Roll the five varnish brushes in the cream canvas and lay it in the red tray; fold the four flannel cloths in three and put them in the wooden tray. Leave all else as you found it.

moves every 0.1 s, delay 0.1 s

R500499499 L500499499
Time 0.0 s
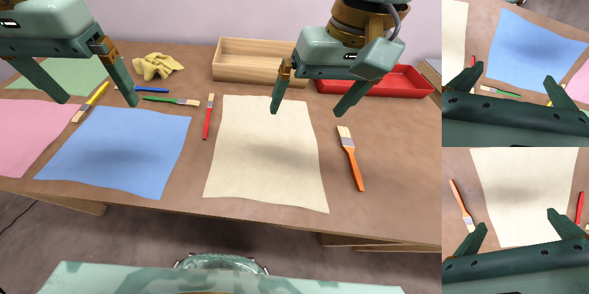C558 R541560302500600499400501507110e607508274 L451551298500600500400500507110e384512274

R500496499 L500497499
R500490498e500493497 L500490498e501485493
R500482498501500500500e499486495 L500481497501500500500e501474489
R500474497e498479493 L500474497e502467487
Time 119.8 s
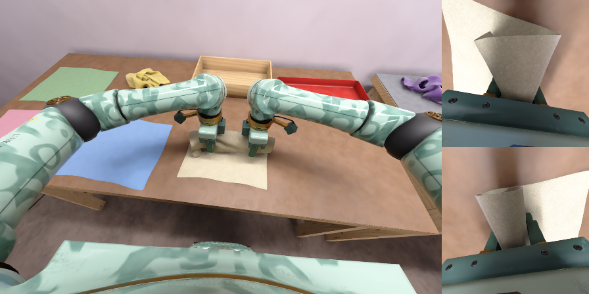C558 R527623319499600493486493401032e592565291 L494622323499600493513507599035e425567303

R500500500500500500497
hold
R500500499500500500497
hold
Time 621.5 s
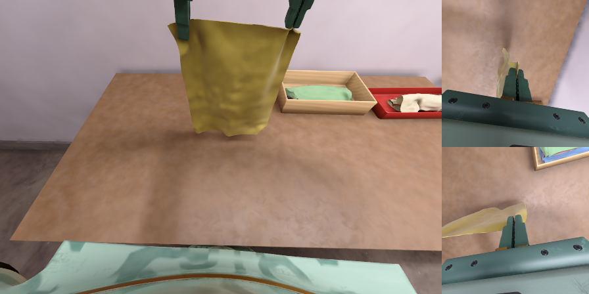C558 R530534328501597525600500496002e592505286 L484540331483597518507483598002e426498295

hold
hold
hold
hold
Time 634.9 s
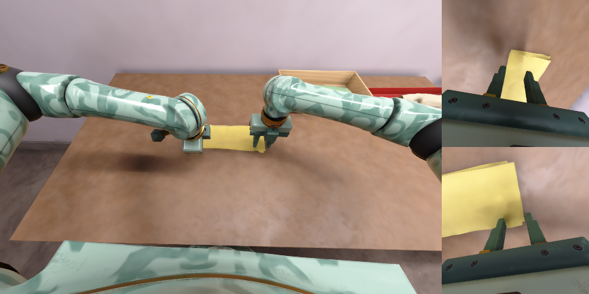C558 R535621323497600500600503495036e600561288 L483613323502593536497464593037e411550303

R500499499 L498495501495483494500
R500499499 L498496501495482494500
L498497501495482494500
L498499501495482494500
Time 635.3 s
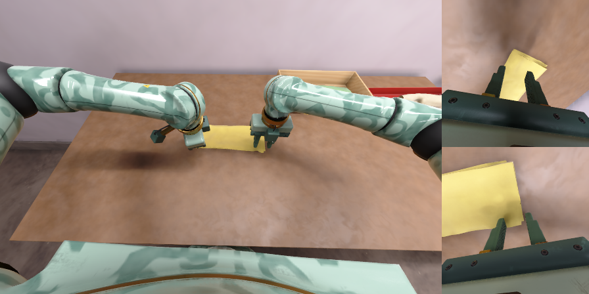C558 R535621323497600500600503495036e600561288 L483612323502596529470473591037e410548303

L498500502495482494500
L498500502495482495500
L498500501495482495500
L498501501495482496500
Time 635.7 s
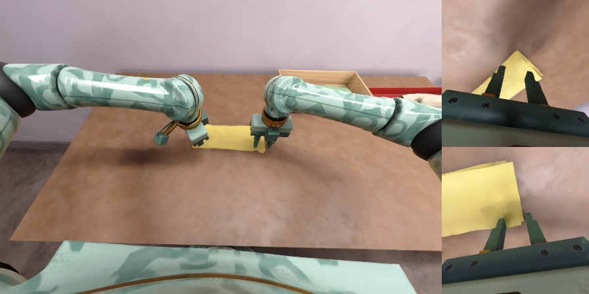C558 R535621323498600500600502495036e600561288 L482612324502597523448481583037e409548302

L498501501495482496500
L498501502495482496500
L498502502495482496500
L498503501495481497500
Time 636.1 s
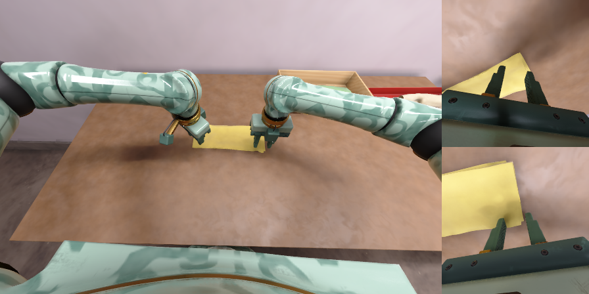C558 R535621323498600500600502495036e600561288 L481613325503599516425492565037e409547302

L498503501495481497500
L498503501495482498500
L498503501495482498500
L498504501494481498500
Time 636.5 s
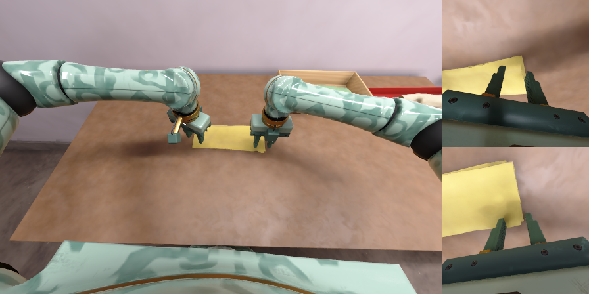C558 R535621323498600500600502495036e600561288 L480614325503600509410499543037e409547303

L498505502495481498500
L498506501495481499500
L498507500495482499500
L498509501496484499500
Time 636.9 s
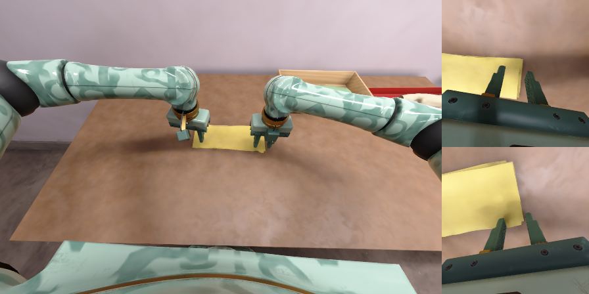C558 R535621323498600500600502495036e600561288 L480617326503600502401503517037e410548303

L499511501497488500500
L499508500499493500500
hold
L500500499500500500500
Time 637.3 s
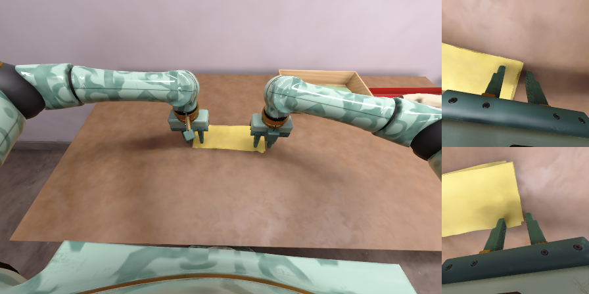C558 R535621323497600500600503495036e600561288 L479620327504600500400503505037e410549303

L500499500
hold
L500499499
R499500500 L501500498
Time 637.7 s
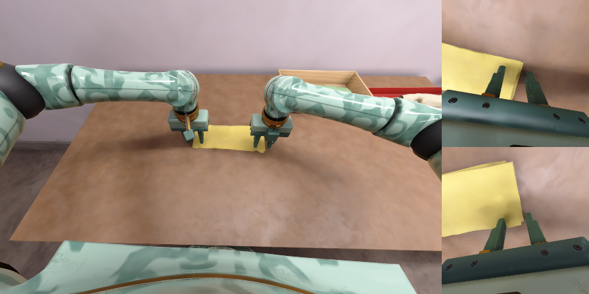C558 R535621323498600500600502495036e600561288 L479620327503600500400503505037e410549303

R499502501500500500503 L503501497
R499503501 L503503496
R499503501 L503505496
R499503500 L502505497
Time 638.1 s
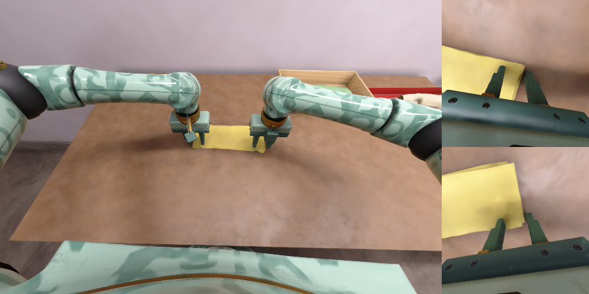C558 R535622323497600500600503495039e600562288 L480621326503600500400503505037e411549303

R500504500500500501500 L501505499
R500505500 L500505500
R500505500500500500493 L500506499500500500495
R499503499 L501504499
